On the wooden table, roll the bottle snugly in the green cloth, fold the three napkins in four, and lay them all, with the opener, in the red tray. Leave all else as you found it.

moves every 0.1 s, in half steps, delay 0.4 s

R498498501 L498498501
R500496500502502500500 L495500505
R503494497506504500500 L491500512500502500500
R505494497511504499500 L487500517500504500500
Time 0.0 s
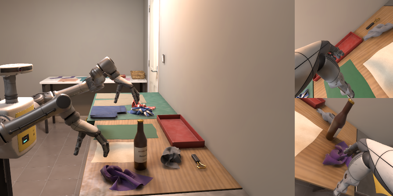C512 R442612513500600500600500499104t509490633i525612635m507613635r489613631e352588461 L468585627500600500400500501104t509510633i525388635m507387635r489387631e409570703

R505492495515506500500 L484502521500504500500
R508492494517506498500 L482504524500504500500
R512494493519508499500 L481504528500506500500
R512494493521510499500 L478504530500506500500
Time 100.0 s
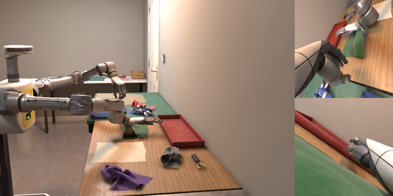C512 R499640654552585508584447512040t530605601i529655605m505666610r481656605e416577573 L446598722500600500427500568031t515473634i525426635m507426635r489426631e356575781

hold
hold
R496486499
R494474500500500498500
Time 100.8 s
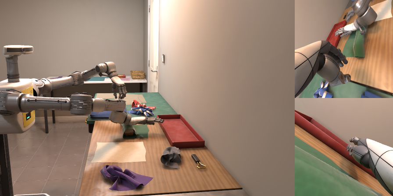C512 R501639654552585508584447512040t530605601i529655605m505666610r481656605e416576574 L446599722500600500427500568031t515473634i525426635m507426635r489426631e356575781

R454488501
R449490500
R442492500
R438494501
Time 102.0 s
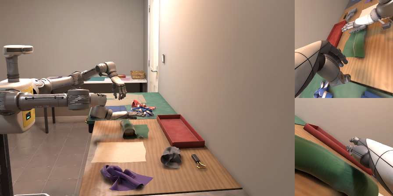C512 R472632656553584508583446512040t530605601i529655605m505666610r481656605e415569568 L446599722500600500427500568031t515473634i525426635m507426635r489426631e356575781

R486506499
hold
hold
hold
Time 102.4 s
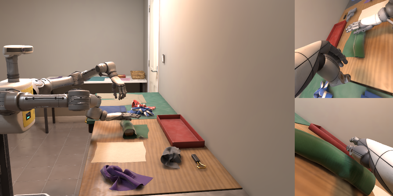C512 R464635657553584507583446512040t530605601i529655605m505666610r481656605e416570569 L446599722500600500427500568031t515473634i525426635m507426635r489426631e356575781

R499502498
R499506498
R499508498
R500508498
R499506498
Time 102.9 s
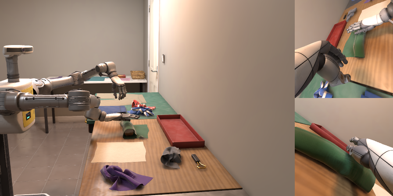C512 R463635657553584507584446512040t530605601i529655605m505666610r481656605e416571569 L446598722500600500427500568031t515473634i525426635m507426635r489426631e356575781

R499506498
R498508500
R498508500
Rt499497503
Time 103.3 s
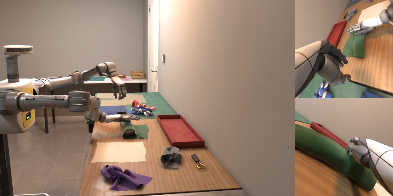C512 R463637656553585507584447512040t530605601i529655605m505666610r481656605e416572569 L446599722500600500427500568031t515473634i525426635m507426635r489426631e356575781

Rt499496505
R499502498t499495506
Rt498494507
Rt498494507
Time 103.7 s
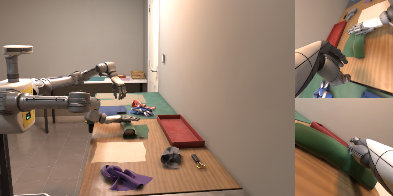C512 R463639657553584507583446512036t531608597i529655605m505666610r481656605e416573570 L446598722500600500427500568031t515473634i525426635m507426635r489426631e356575781

R499504498t498493508
Rt498492509
R502506499t498492510
R506506500t497491511
R508506500t497490511
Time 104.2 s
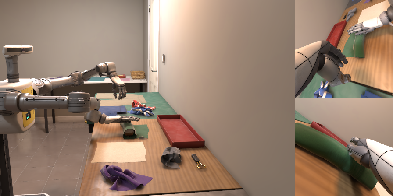C512 R463639657553584508583446512037t531608597i529655605m505666610r481656605e416573569 L446598722500600500427500568031t515473634i525426635m507426635r489426631e356575781

R510506500t497490512
R511506499t498491511
R513508499
R516508500t497490511
R516506500t497489511
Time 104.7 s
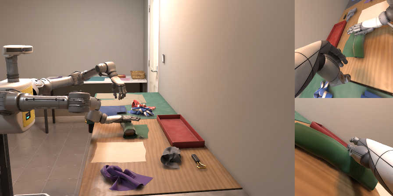C512 R465639657554584508583446512037t531607597i529655605m505666610r481656605e416573570 L446598722500600500427500568031t515473634i525426635m507426635r489426631e356575781

R516506500t497489512
R519506499
R521508499t498491510
R523508500t497490510
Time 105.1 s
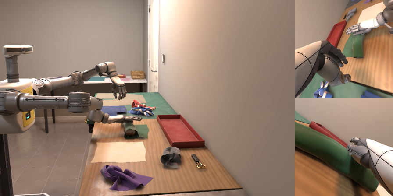C512 R468638657554584508583446512038t531606599i529655605m505666610r481656605e416573570 L446598722500600500426500568031t515473634i525426635m507426635r489426631e356575781

R523508500
R523508500
R523506500t498491510
R523506500t498492509
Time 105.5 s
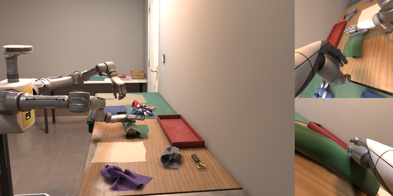C512 R472638658553584508583446512040t530604601i529655605m505666610r481656605e416573571 L446598722500600500426500568031t515473634i525426635m507426635r489426631e356575781

R523508500t498492508
R523506500t499494505
R523504500
R523506500
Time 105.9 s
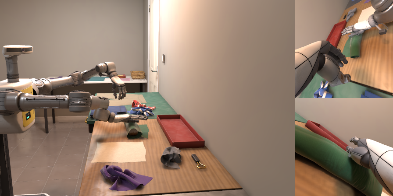C512 R477637659553584507584446512042t530603603i529655605m505666610r481656605e416573572 L446598722500600500427500568031t515473634i525426635m507426635r489426631e356575781

R523508500t499495505
R525508500t499496504
R525508500t499498503
R523506498
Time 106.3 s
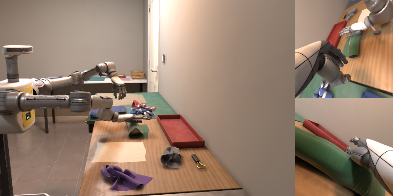C512 R482637659553585507584447512043t530601604i529655605m505666610r481656605e416573573 L446598722500600500427500568031t515473634i525426635m507426635r489426631e356575781

R523506498t500499501
R523502500t501504495
R522502501t501504495
R522504501t501503496
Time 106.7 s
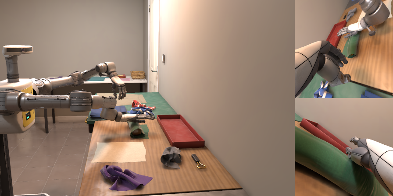C512 R487637660552585507584447512045t529600606i529655605m505666610r481656605e416573575 L446598722500600500426500568031t515473634i525426635m507426635r489426631e356575781

R522504501t501502497
R523502500t501502497
R522502501t501502497
R522502501t501502498
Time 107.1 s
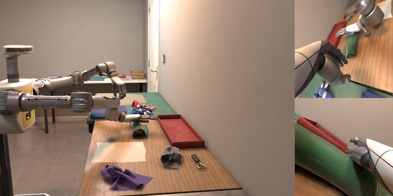C512 R493638660553585507584447512041t530603602i529655605m505666610r481656605e417574577 L446598722500600500427500568031t515473634i525426635m507426635r489426631e356575781

R522502501t500501500
R520500501
R518500500t499498503
R518500500t499498503
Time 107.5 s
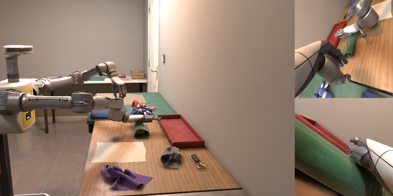C512 R498639661553585507584447512038t531606598i529655605m505666610r481656605e417575579 L446598722500600500427500568031t515473634i525426635m507426635r489426631e356575781

R518502500
R516502500t500499501
R515502500
R512504501
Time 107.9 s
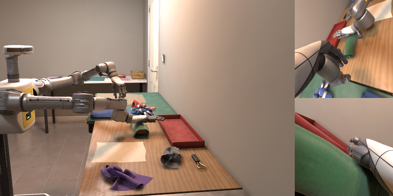C512 R503640661553585507584447512037t531607598i529655605m505666610r481656605e417577582 L446598722500600500427500568031t515473634i525426635m507426635r489426631e356575781

R512504501
R511502499
R509500498
R508502500
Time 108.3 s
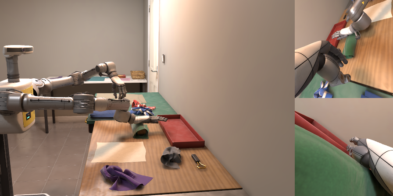C512 R507641662553585507584447512039t531605601i529655605m505666610r481656605e417578585 L446598722500600500427500568031t515473634i525426635m507426635r489426631e356575781

R506504500
R504502499
R502502499
hold
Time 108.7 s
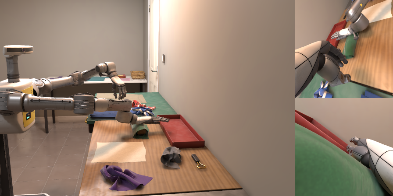C512 R510641662553585507584447512039t530605601i529655605m505666610r481656605e417579587 L446598722500600500427500568031t515473634i525426635m507426635r489426631e356575781

hold
R499488498
R497478497502502499500
R495468497
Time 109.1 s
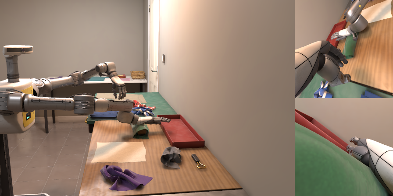C512 R512642662552585507584447513039t530605601i529655605m505666610r481656605e417580588 L446598722500600500427500568031t515473634i525426635m507426635r489426631e356575781

R491462496
R484468496
R479478495
R468486494
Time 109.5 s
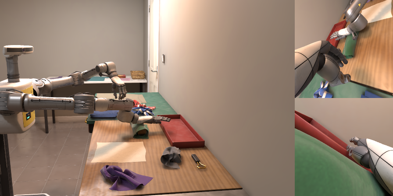C512 R512640662552585507584447512039t530605601i529655605m505666610r481656605e417579588 L446599722500600500427500568031t515473634i525426635m507426635r489426631e356575781

R461488492
R453488490
R447490491
R445494490500500500500
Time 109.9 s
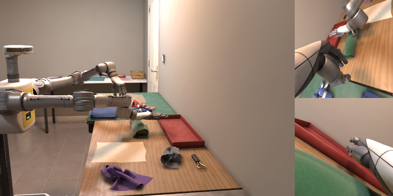C512 R509634662553585507584447511039t530605601i529655605m505666610r481656605e417574584 L446598722500600500427500568031t515473634i525426635m507426635r489426631e356575781

R445496490
R447498491
R451500492
R452504492
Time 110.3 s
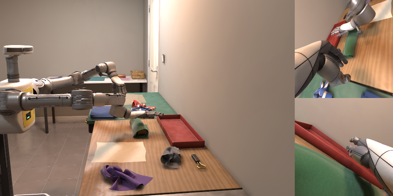C512 R499632661553584508584446511039t530605601i529655605m505666610r481656605e417571578 L446598722500600500427500568031t515473634i525426635m507426635r489426631e356575781

R454510493
R467514494
R479514495
R488516497
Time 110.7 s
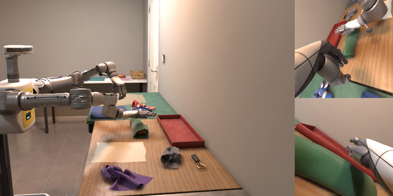C512 R488631659553584508583446511039t530605601i529655605m505666610r481656605e416569574 L446598722500600500427500568031t515473634i525426635m507426635r489426631e356575781

R494518499
R498518500
R499516498
R499510498
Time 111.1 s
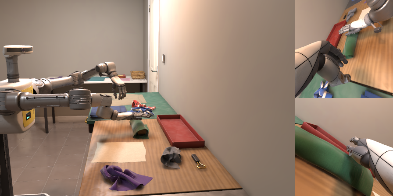C512 R481634658553584508584446511039t530605601i529655605m505666610r481656605e416570572 L446598722500600500427500568031t515473634i525426635m507426635r489426631e356575781

Rt499498503
Rt499496505
hold
Rt499495506
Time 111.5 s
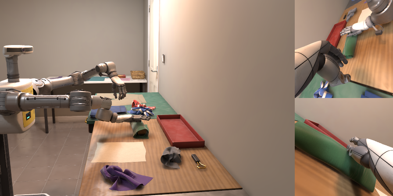C512 R480638659553584508584446511038t531607598i529655605m505666610r481656605e416572573 L446598722500600500427500568031t515473634i525426635m507426635r489426631e356575781

R499504498t498494507
R499506498t498494508
R502506499t498493508
R506506500t498492509
R508506500t498493508
R510506500
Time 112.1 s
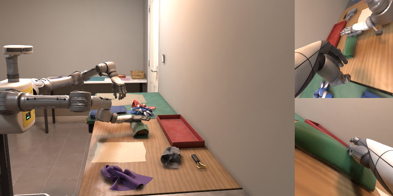C512 R480639658553584508583446511037t531607597i529655605m505666610r481656605e416573573 L446598722500600500427500568031t515473634i525426635m507426635r489426631e356575781

R513506499
R515506500t497490512
R516506500t497489512
R518506500t497489513
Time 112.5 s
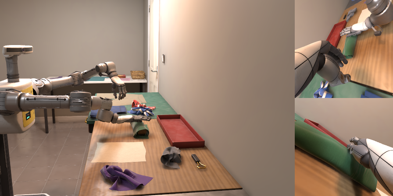C512 R482639659554584508583446511037t531608597i529655605m505666610r481656605e416573573 L446598722500600500427500568031t515473634i525426635m507426635r489426631e356575781

R521508499
R523508500
R523508500t497489512
R523508500
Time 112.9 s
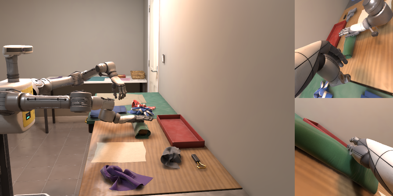C512 R485639659554584508583446511037t531607599i529655605m505666610r481656605e416574574 L446598722500600500427500568031t515473634i525426635m507426635r489426631e356575781

R523508500t497489512
R523508500
R523508498
R523508498
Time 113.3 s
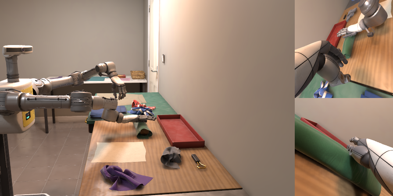C512 R490638660554584508583446511038t531606600i529655605m505666610r481656605e417574576 L446598722500600500426500568031t515473634i525426635m507426635r489426631e356575781

R523508500
R523508500t498492508
R523508500
R523508500t498493507
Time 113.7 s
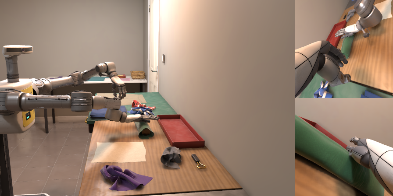C512 R495638661553584508584446511041t530603603i529655605m505666610r481656605e417574578 L446598722500600500427500568031t515473634i525426635m507426635r489426631e356575781

R523508500t498494506
R523506500
R523506500t499495505
R521506499t499497504
